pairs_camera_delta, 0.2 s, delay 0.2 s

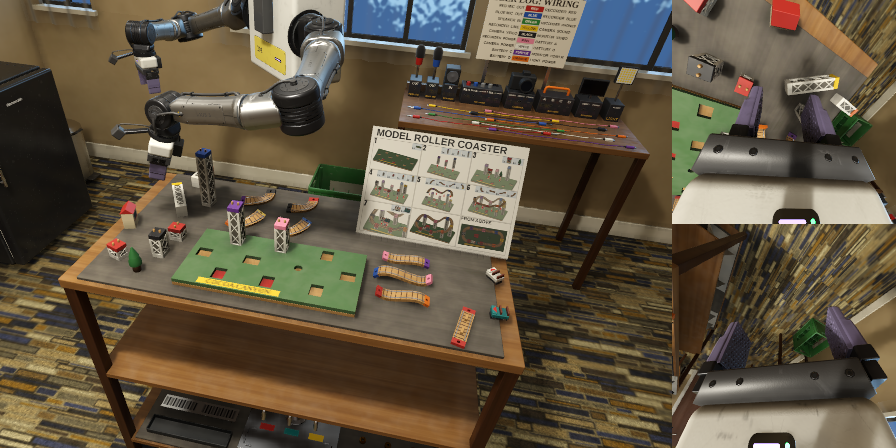R -653 -488 1594, -6 81 58, -56 -51 65, 94. L -452 -144 1162, -35 70 63, -11 -70 71, 49. Base. Camera 782, 6 -81 -58

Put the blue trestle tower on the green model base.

R: position x=+0 y=+0 z=+0 | L: position x=+47 y=-52 z=+46 rotation rx=+11.7 ry=-17.6 rz=-32.1 | base forward=+0 left=+0 turn_left=+0.0
